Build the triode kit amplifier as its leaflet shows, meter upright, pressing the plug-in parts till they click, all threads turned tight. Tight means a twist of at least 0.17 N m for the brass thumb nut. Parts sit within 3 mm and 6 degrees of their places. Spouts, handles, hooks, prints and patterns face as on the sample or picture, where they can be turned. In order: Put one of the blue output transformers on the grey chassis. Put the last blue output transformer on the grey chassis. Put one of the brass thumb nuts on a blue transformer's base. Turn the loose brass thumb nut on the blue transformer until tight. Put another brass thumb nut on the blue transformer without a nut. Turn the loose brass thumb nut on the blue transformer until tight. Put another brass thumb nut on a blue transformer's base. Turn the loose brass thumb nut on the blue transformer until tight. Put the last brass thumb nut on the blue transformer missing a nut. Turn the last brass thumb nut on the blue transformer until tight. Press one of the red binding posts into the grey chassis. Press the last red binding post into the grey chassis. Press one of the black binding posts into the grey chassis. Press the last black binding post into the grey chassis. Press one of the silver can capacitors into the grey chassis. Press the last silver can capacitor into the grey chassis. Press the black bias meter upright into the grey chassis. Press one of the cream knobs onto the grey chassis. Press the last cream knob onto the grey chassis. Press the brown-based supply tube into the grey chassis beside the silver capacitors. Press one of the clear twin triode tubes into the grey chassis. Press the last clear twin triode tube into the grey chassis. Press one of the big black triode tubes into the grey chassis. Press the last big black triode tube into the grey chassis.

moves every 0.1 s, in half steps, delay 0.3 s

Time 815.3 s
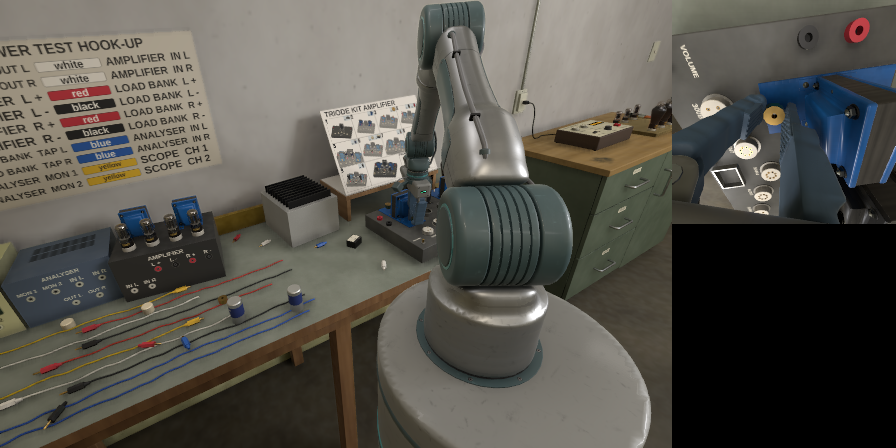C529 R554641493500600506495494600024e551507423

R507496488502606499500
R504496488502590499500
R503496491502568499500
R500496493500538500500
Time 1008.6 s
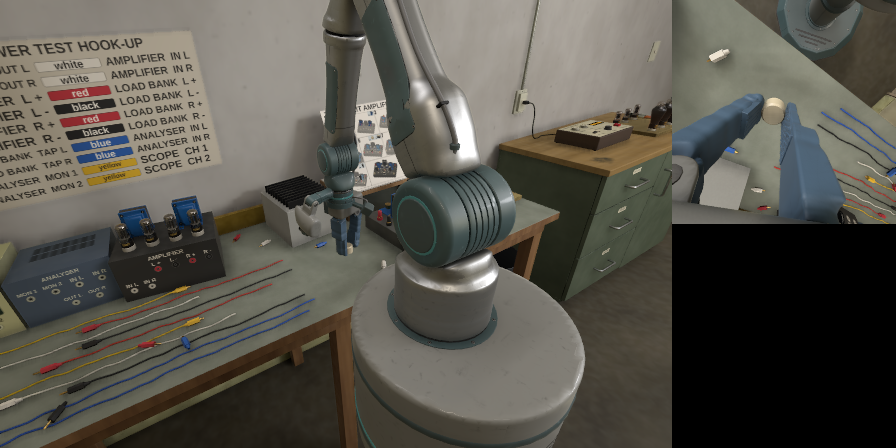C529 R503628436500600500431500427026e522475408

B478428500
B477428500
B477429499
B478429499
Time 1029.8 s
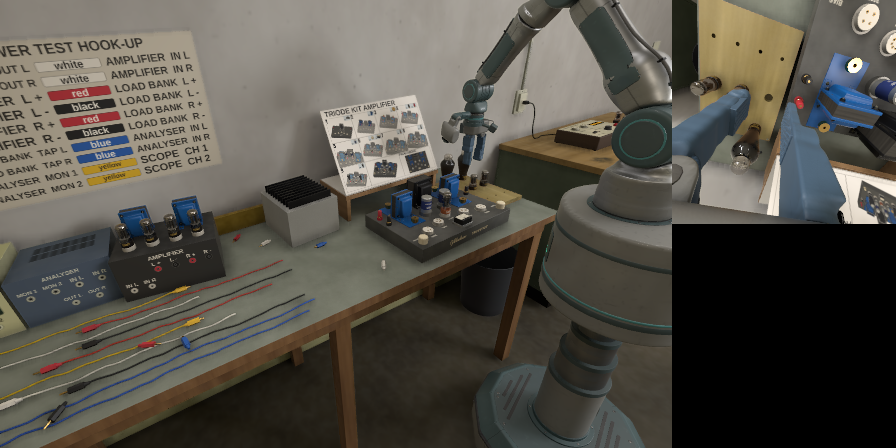C529 R617617554499600500413499450042e644485492

R518544524
R509542511
R503532501
R501518497
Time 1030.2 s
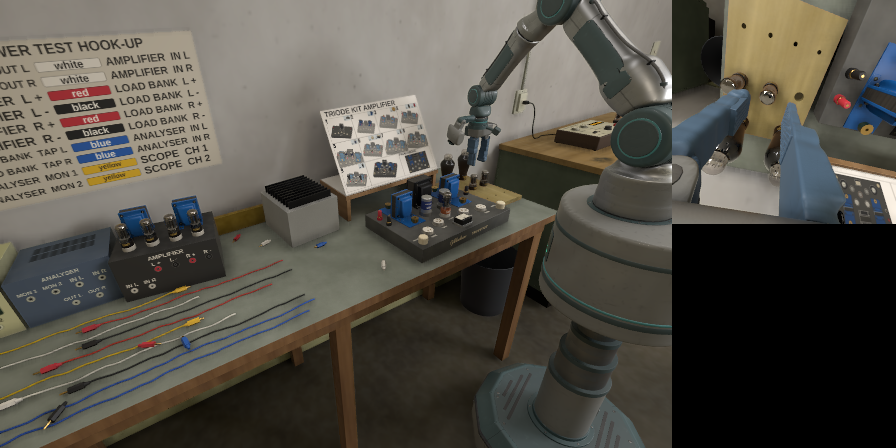C529 R626625568499600499413499451042e647494502

hold
hold
hold
hold
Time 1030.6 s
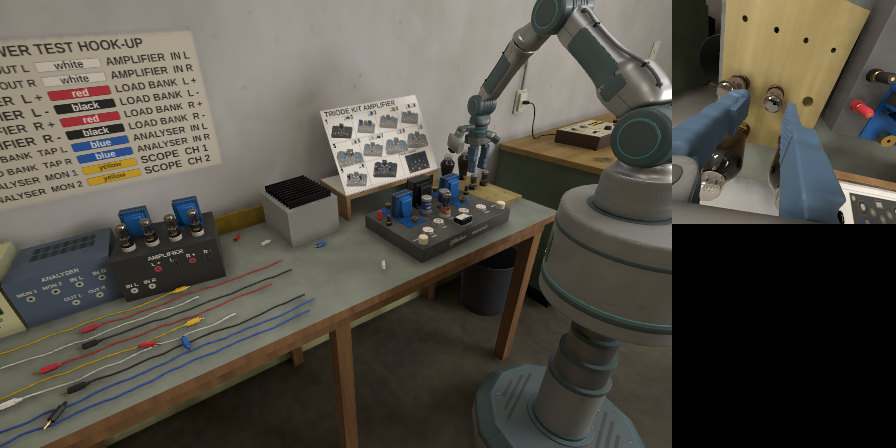C529 R627632569500600500413500451042e647499506

hold
R497496495
hold
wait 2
R499504496
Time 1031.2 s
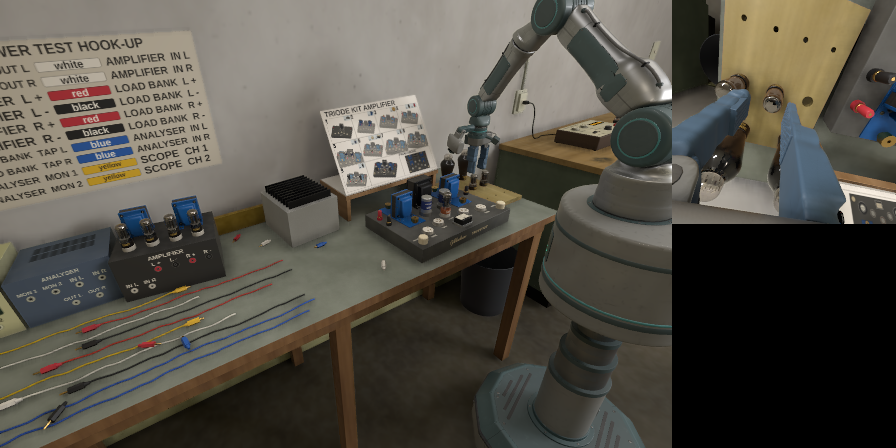C529 R627632569500600500413500451042e647499506

R497514495
R497528495
R499538498
R501542497
R501536497
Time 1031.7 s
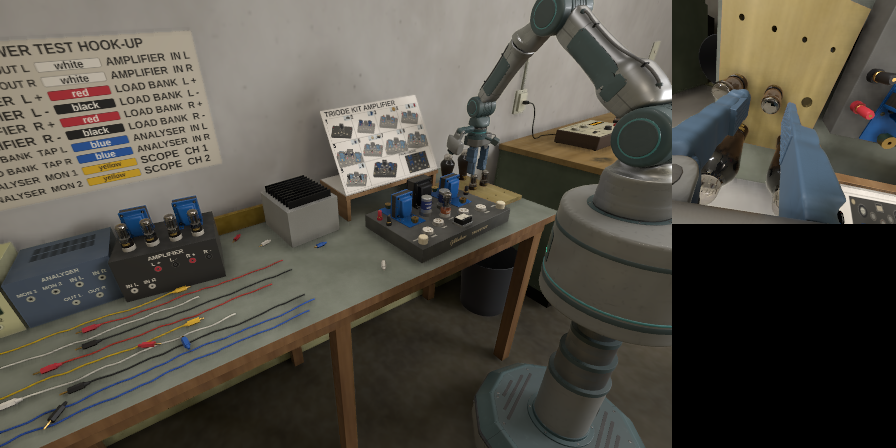C529 R627634569500600500413500451042e646500506

R504524499
R507514500
hold
R502498499
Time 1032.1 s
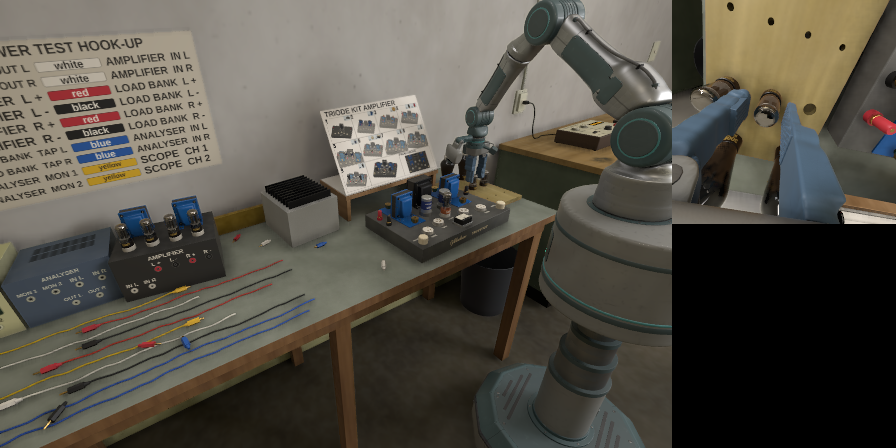C529 R626643569500600500413500451042e645505510

hold
R501498497500500500496
R501498497
hold
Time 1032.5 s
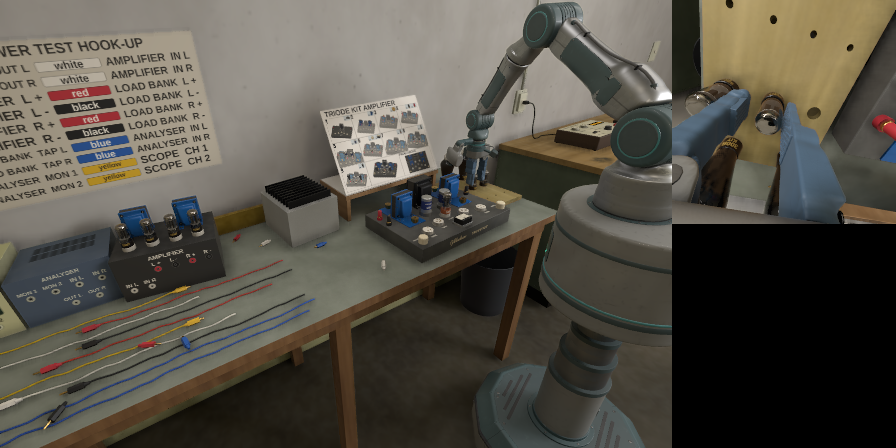C529 R627645569500600500413500451042e646507511

hold
R501496497500500500462
hold
hold
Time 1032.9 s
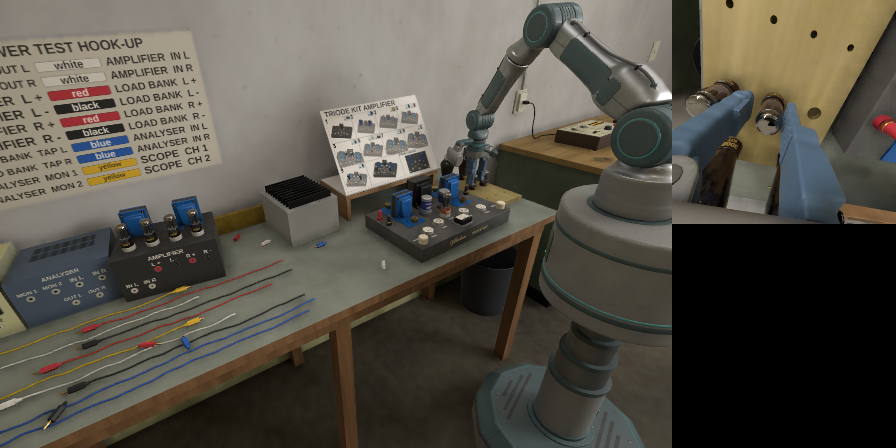C529 R628645569500600500413500451038e646507511

hold
hold
hold
R501486497
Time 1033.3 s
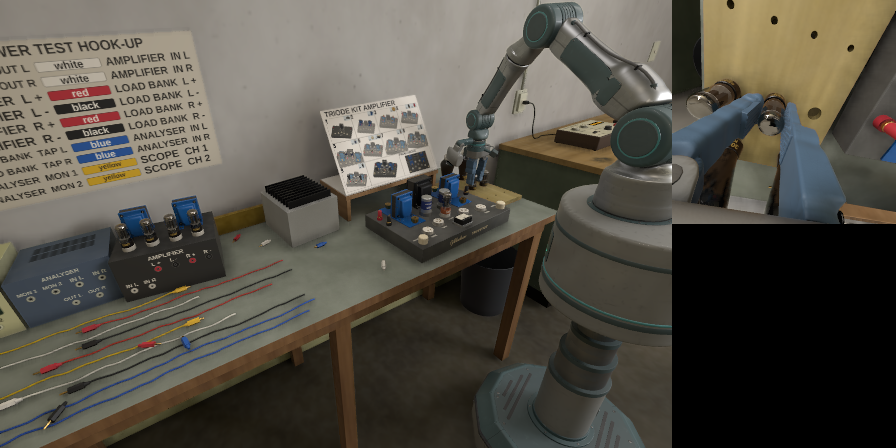C529 R628645569500600500413500451027e646507511

R501472497
R499450496
R496434491
R489418476
R482414459
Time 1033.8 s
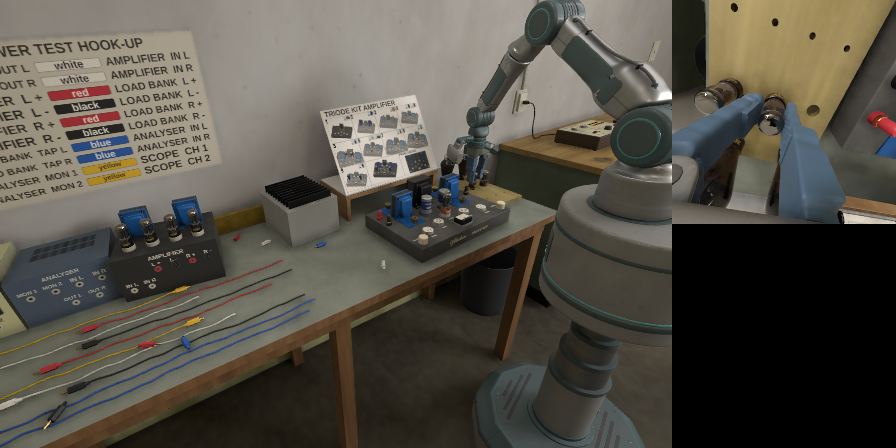C529 R628641569500600500413500451027e646505510

R473422438
R466436424499498498500
R461450416
R460460411
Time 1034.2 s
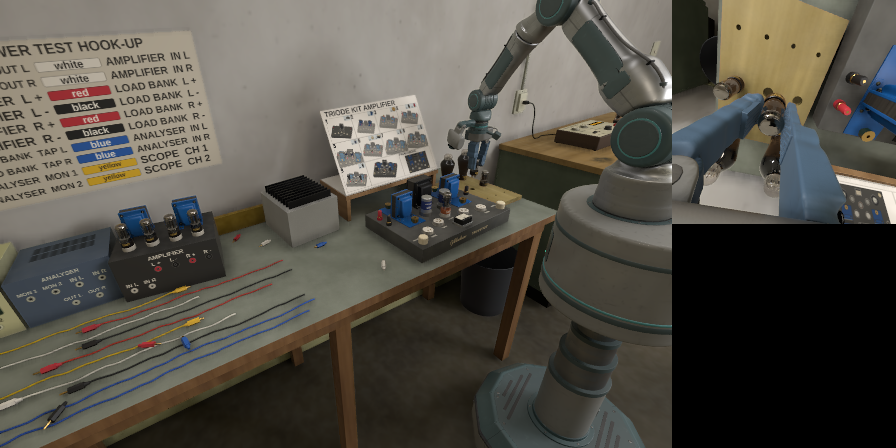C529 R625625563500600500413500451027e647494501

R458468408498498501500
R457474406
R456480405498498501500
R457484403498498501500
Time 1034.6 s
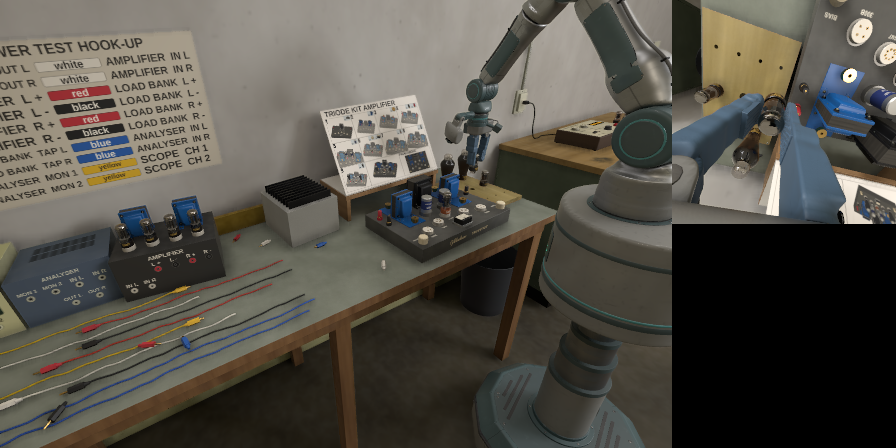C529 R617615545500600501413501450027e644482487

R456488402498496501500
R455494403
R456504409
R461512416498498501500
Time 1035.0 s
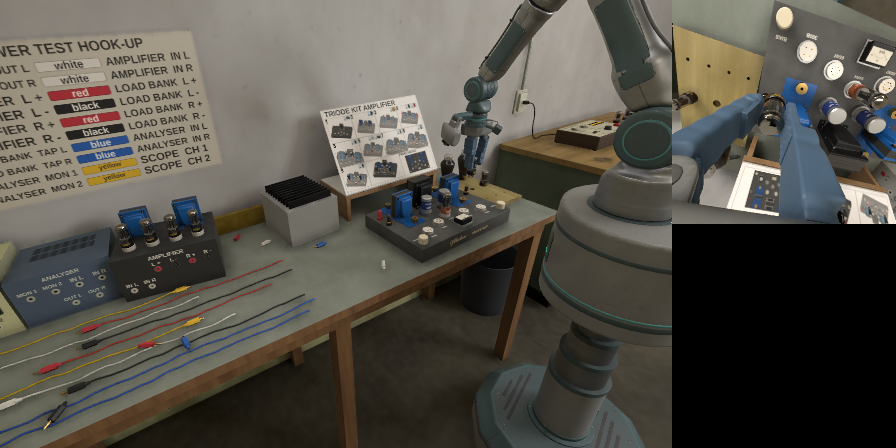C529 R608611525500600500414500449027e641475475

R468522430
R476532446
R486542464
R492544481
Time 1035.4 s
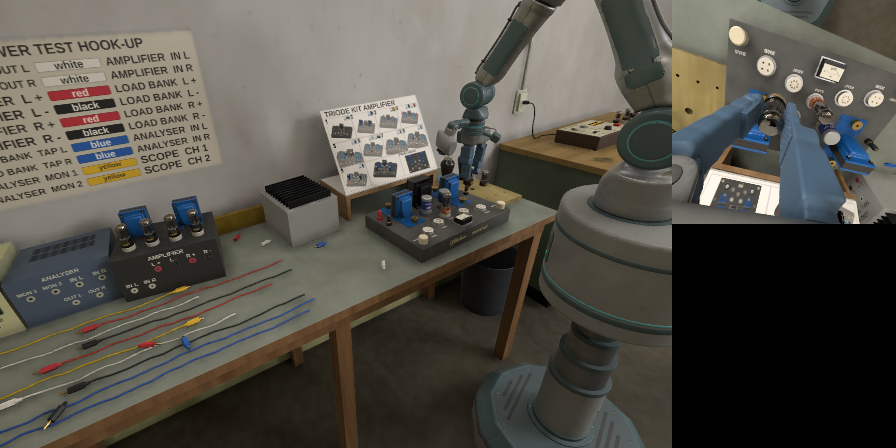C529 R598614505500600500415501447027e636472464

R497536492
R501524497
R503510498
R503502498
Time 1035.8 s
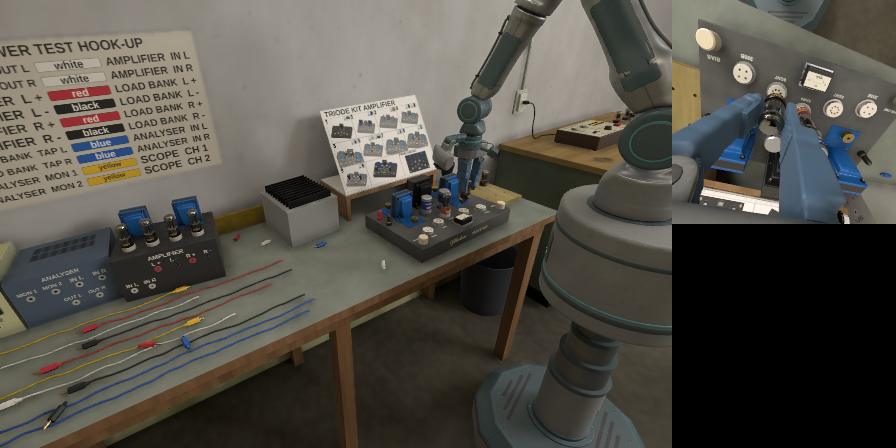C529 R596622500500600500415500447027e631475466

hold
hold
hold
hold
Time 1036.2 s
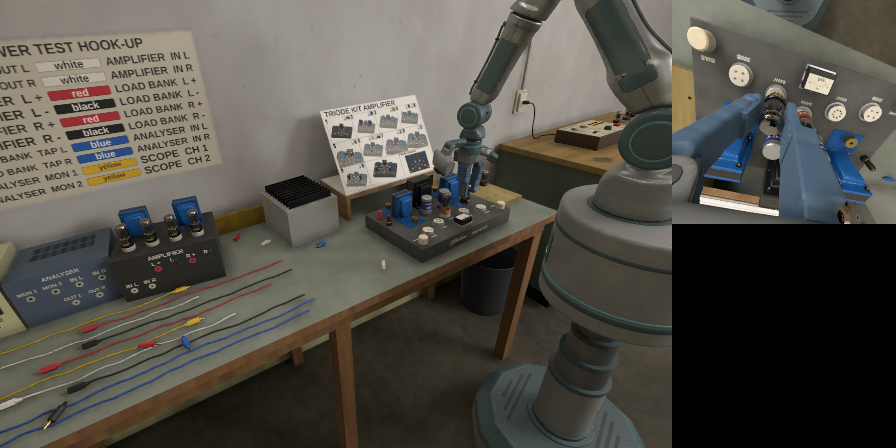C529 R596624500500600500415500447027e629476468

R503498501
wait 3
R502506499
R503514501500498500500
R503514501
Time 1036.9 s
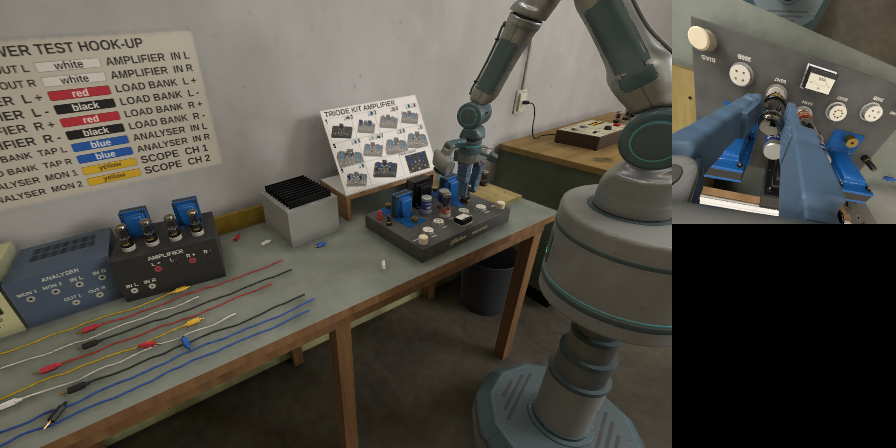C529 R596624500500600500415500447027e629476468

R503510501
R502504499
R502502499
hold
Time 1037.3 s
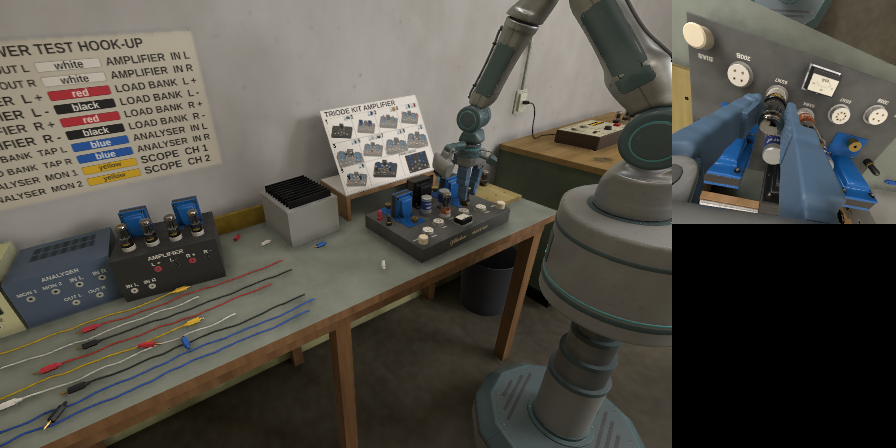C529 R596628500500600500416500446027e627478470

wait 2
R501498497
R499502496
hold
R501504497
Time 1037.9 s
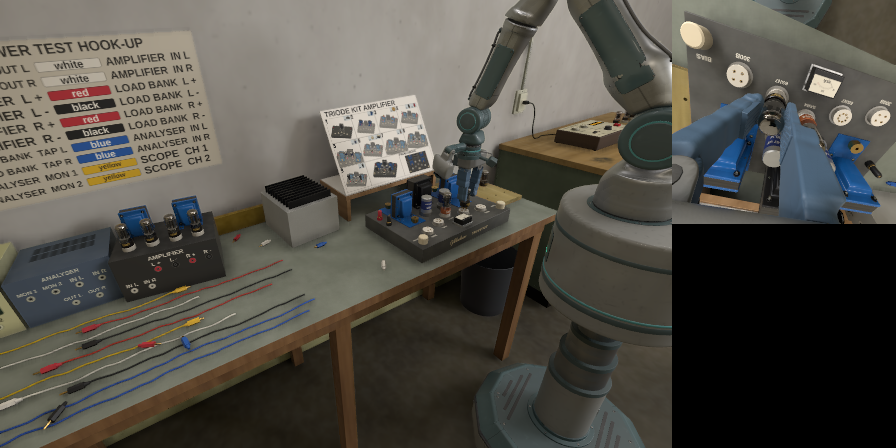C529 R597628501500600500416500447027e627479471

R502506499
R502508499
R502504499
hold
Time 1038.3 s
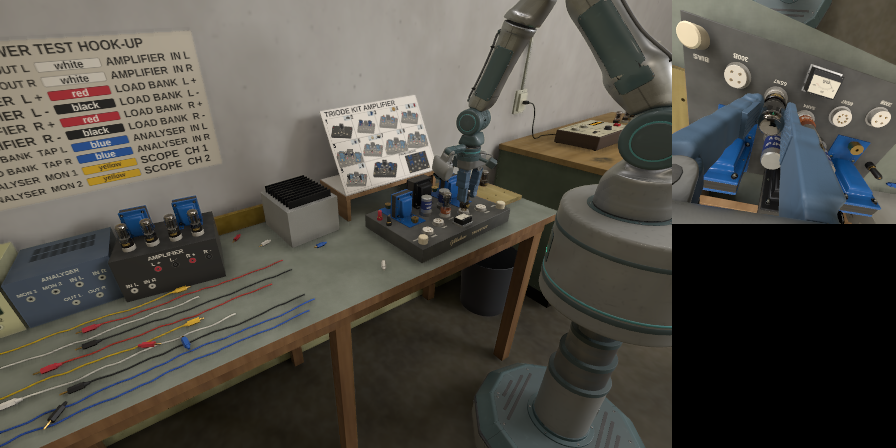C529 R596629500500600500415500447027e626479471

hold
R502506499
R502516499
R500520500
R501520497
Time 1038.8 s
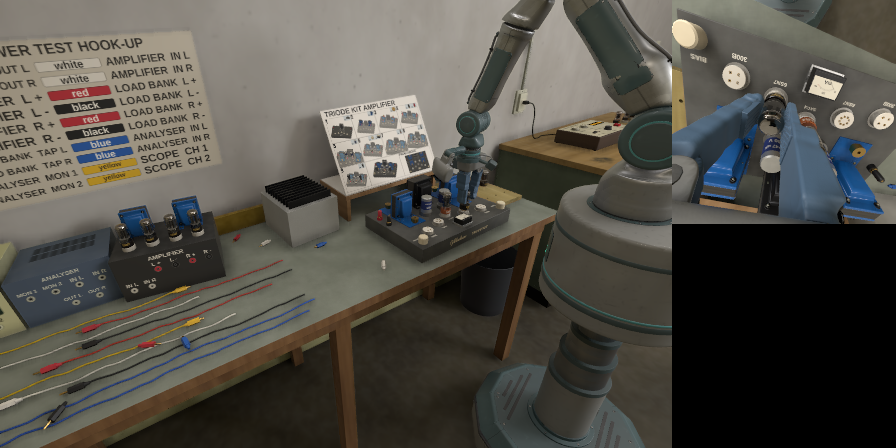C529 R596630500500600500415500447027e626480472

R501528497
R501534497
R501536497
hold
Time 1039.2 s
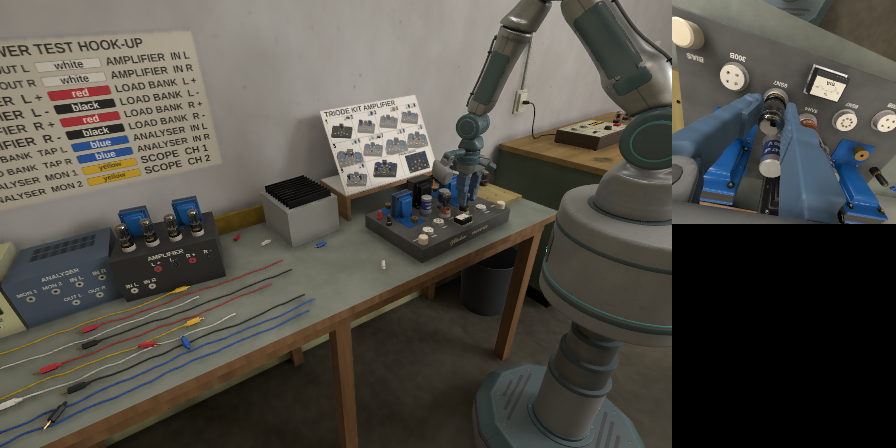C529 R596632500500600500415500447026e624481473

hold
R501520497
R501506497
R501498497
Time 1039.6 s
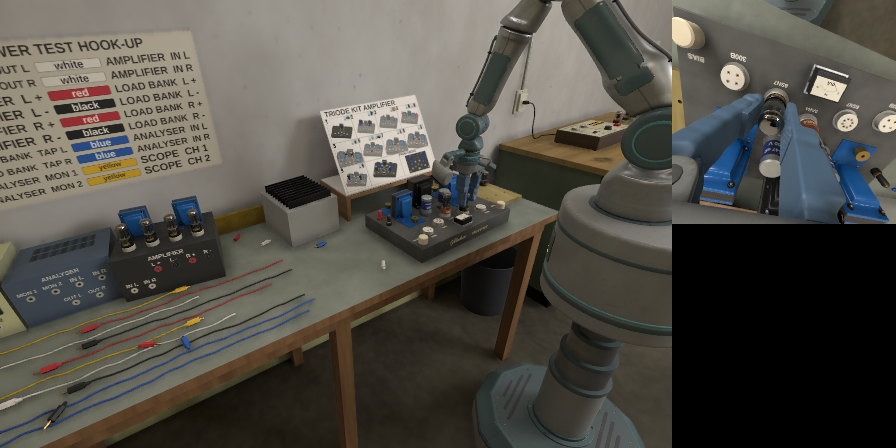C529 R596632500501600501415501447026e624482473

R501494497498500501500
hold
hold
R502494499498500501512
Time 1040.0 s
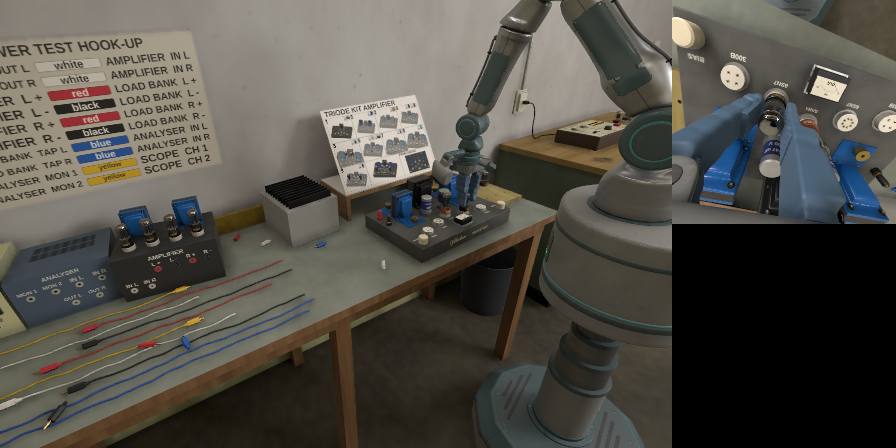C529 R596632500501600501415501447026e624481473

hold
hold
hold
R502494499
R501484497
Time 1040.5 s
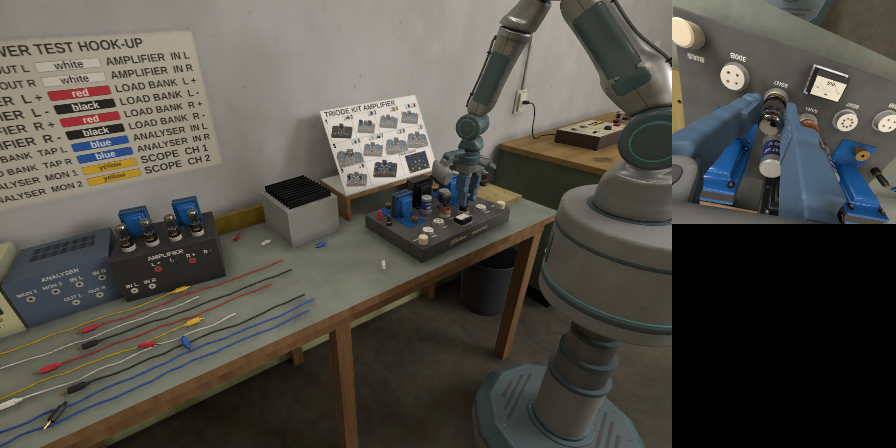C529 R596632500501600500415501447034e624481473

R501468497
R501448497
R505436504
R520440530500502500500
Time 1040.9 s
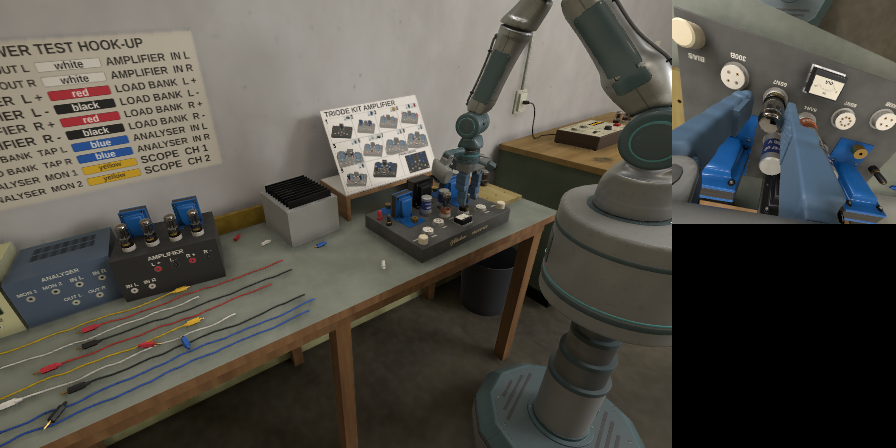C529 R596631500500600500415500447038e625480472

R537454559
R550472579
R555486590500502500504
R558496594
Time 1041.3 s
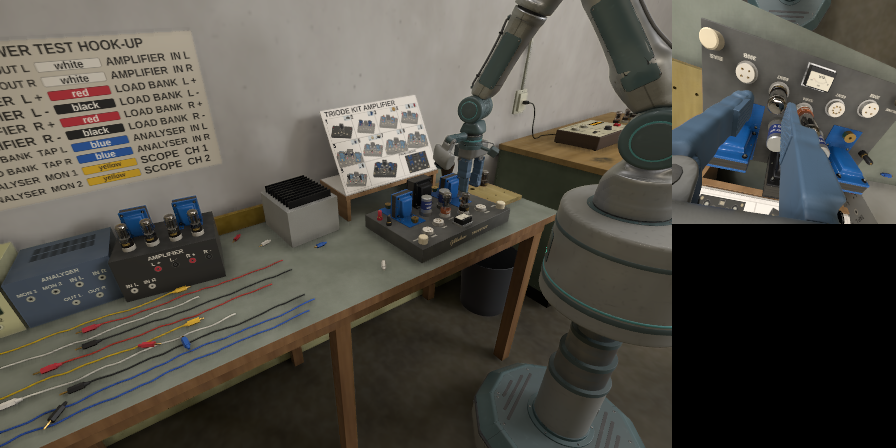C529 R597619503500600500415500447038e633474467

R560500594502502499500
R559502593
R559504593502502499500
R559508593
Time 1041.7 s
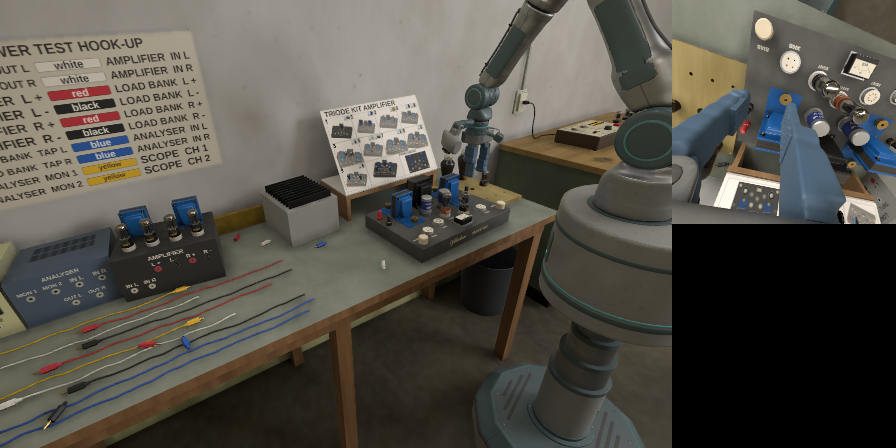C529 R608616521499600499415499448042e640475474

R558510594503502498500
R557510592
R557512592502502499500
R555516590
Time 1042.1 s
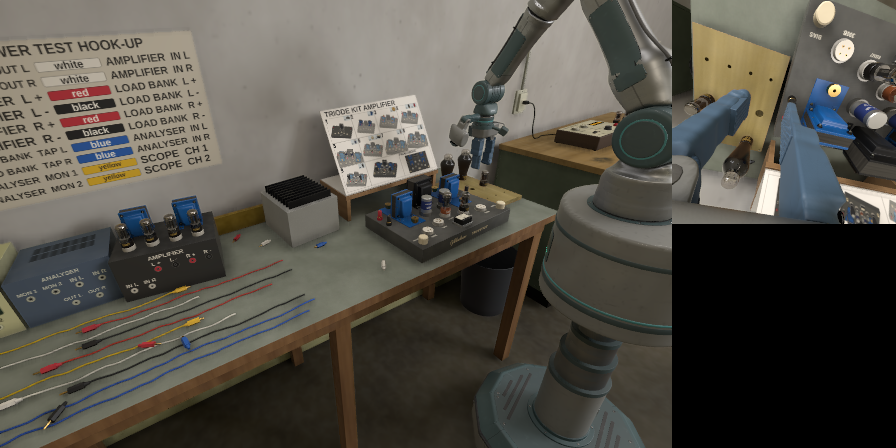C529 R621617542499600499414499449042e646480485

R552520585502502499500
R546524573
R536528558
R524534537
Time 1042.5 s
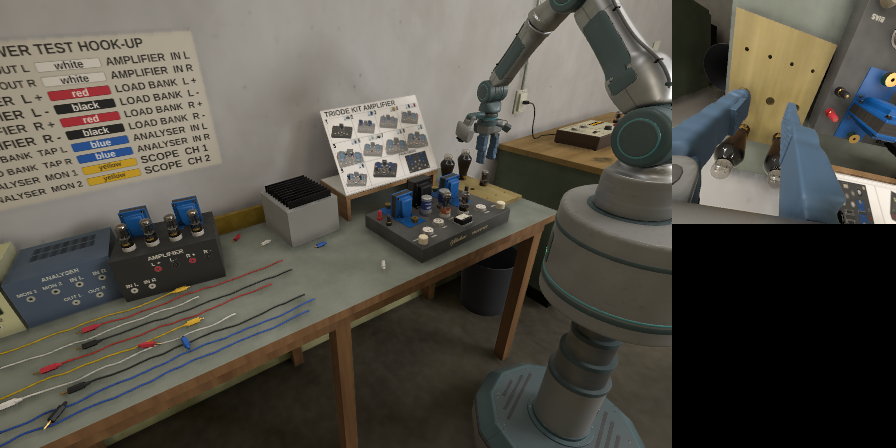C529 R632620562499600499413499450042e651488497

R513536520502502499500
R504532507
R500524500
R501514497
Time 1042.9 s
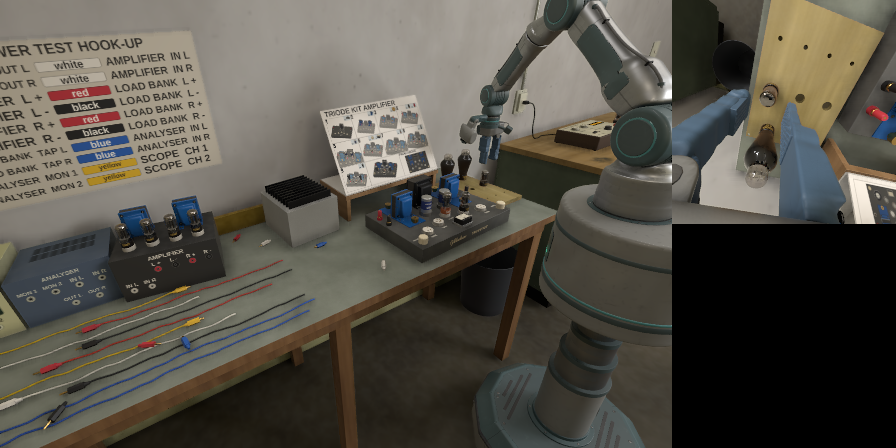C529 R641628576500600499413499451042e655499508

R501502497
hold
hold
hold
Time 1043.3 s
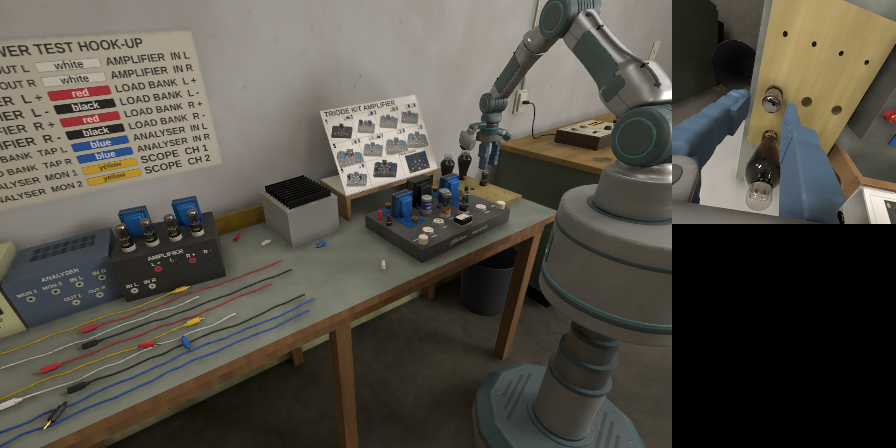C529 R641632577500600499413500452042e655502510

hold
hold
R498496497
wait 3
R501504497
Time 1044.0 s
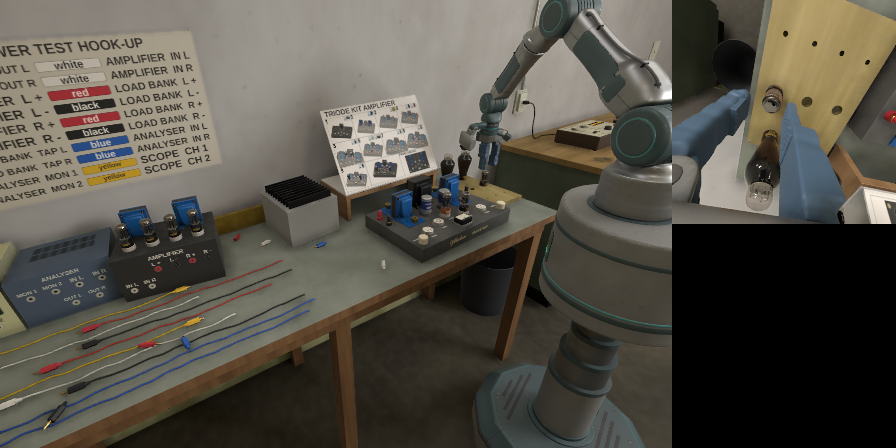C529 R641632577500600500413500452042e655502510

R498514497
R498528497
R499538496
R501540497
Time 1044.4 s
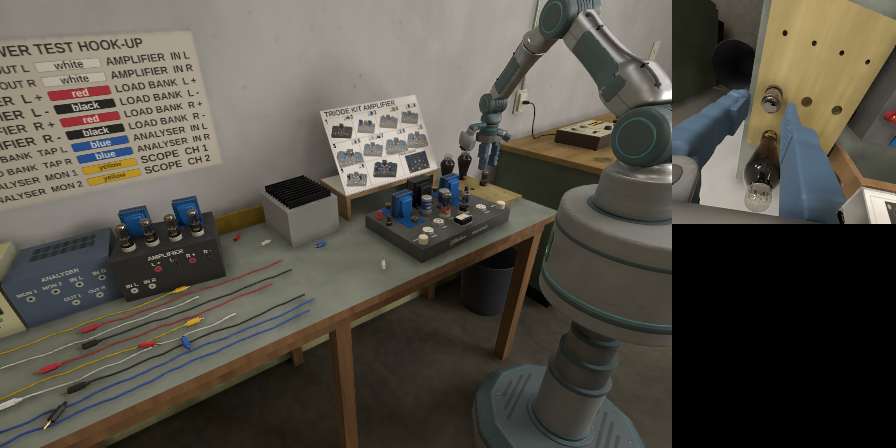C529 R641633577500600500413500452042e654502510

R502536499
R504526499
R507514500
R504504499
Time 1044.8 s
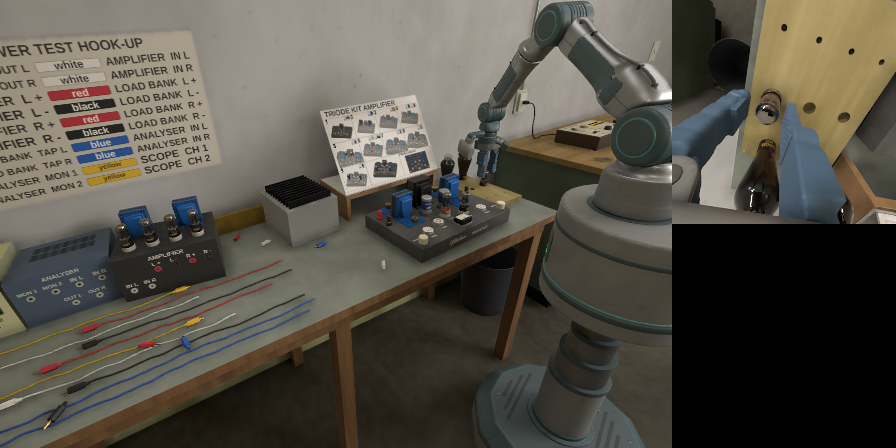C529 R641643577500600500413500452042e654508514

hold
hold
R501496497502500499496
hold
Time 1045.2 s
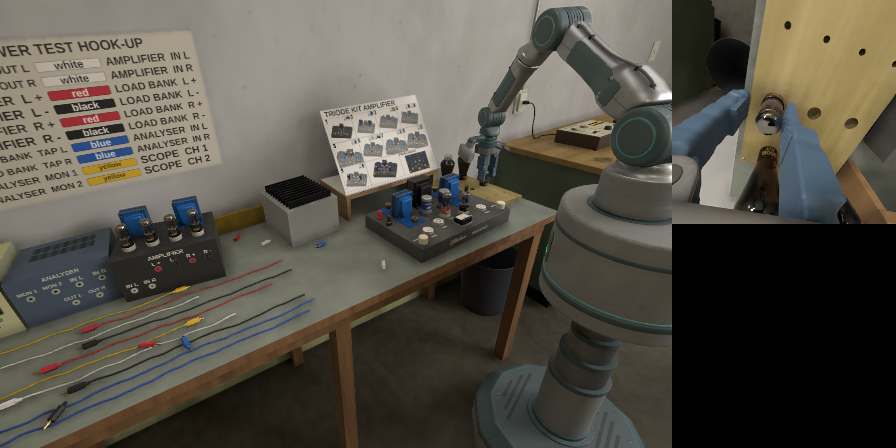C529 R642645577500600500413500452042e654509515

R501496497500500500500
hold
R502498499500500500462
hold
hold
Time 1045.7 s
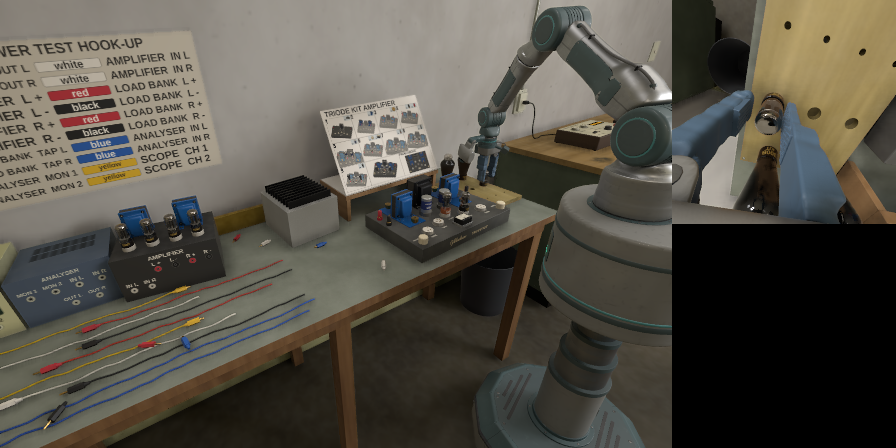C529 R642645577500600500413500452038e654509515

hold
hold
hold
R501484497
